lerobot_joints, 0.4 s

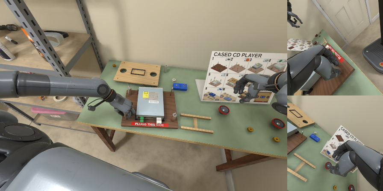R joints 46 90 -54 131 59 -54 52, 543 -239 1083, -2 -1 -100, 98 22 -2, 30, tips 17 24 123, 26 70 124, 6 70 125, -13 40 67. L joints 29 87 -61 125 106 -35 -63, 393 221 890, 5 -4 -100, -6 100 -4, 14, tips 17 -28 123, 24 -56 123, 6 -61 124, -14 -42 56. Torso joints 748. Base. Camera 120 25 1495, 57 20 -80, 34 -94 0
{"right_j1.pos": 46.2, "right_j2.pos": 89.6, "right_j3.pos": -53.9, "right_j4.pos": 130.5, "right_j5.pos": 58.7, "right_j6.pos": -54.4, "right_j7.pos": 52.0, "right_grip.pos": 31, "right_thumb_x.pos": 16.6, "right_thumb_y.pos": 23.5, "right_thumb_z.pos": 123.4, "right_index_x.pos": 25.6, "right_index_y.pos": 69.7, "right_index_z.pos": 124.4, "right_middle_x.pos": 5.6, "right_middle_y.pos": 69.9, "right_middle_z.pos": 124.8, "right_ring_x.pos": -13.1, "right_ring_y.pos": 39.9, "right_ring_z.pos": 66.5, "left_j1.pos": 28.9, "left_j2.pos": 87.2, "left_j3.pos": -60.9, "left_j4.pos": 125.5, "left_j5.pos": 105.7, "left_j6.pos": -34.7, "left_j7.pos": -62.9, "left_grip.pos": 15, "left_thumb_x.pos": 16.6, "left_thumb_y.pos": -27.9, "left_thumb_z.pos": 123.2, "left_index_x.pos": 24.4, "left_index_y.pos": -56.4, "left_index_z.pos": 123.2, "left_middle_x.pos": 5.6, "left_middle_y.pos": -61.0, "left_middle_z.pos": 123.5, "left_ring_x.pos": -13.5, "left_ring_y.pos": -42.4, "left_ring_z.pos": 56.2, "t1.pos": 748.2, "forward.pos": 0.0, "left.pos": 0.0, "turn_left.pos": 0.0}

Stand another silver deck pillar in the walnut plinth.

{"right_j1.pos": 46.2, "right_j2.pos": 89.5, "right_j3.pos": -54.0, "right_j4.pos": 130.6, "right_j5.pos": 58.5, "right_j6.pos": -54.5, "right_j7.pos": 52.2, "right_grip.pos": 31, "right_thumb_x.pos": 17.0, "right_thumb_y.pos": 23.6, "right_thumb_z.pos": 123.5, "right_index_x.pos": 25.9, "right_index_y.pos": 68.9, "right_index_z.pos": 124.4, "right_middle_x.pos": 5.6, "right_middle_y.pos": 69.8, "right_middle_z.pos": 124.8, "right_ring_x.pos": -13.2, "right_ring_y.pos": 40.0, "right_ring_z.pos": 66.4, "left_j1.pos": 29.1, "left_j2.pos": 88.8, "left_j3.pos": -59.9, "left_j4.pos": 126.8, "left_j5.pos": 107.2, "left_j6.pos": -35.2, "left_j7.pos": -62.9, "left_grip.pos": 40, "left_thumb_x.pos": 16.6, "left_thumb_y.pos": -16.5, "left_thumb_z.pos": 123.3, "left_index_x.pos": 25.5, "left_index_y.pos": -72.5, "left_index_z.pos": 124.3, "left_middle_x.pos": 5.6, "left_middle_y.pos": -73.3, "left_middle_z.pos": 124.6, "left_ring_x.pos": -13.5, "left_ring_y.pos": -41.3, "left_ring_z.pos": 61.3, "t1.pos": 748.5, "forward.pos": 0.0, "left.pos": 0.0, "turn_left.pos": 0.0}
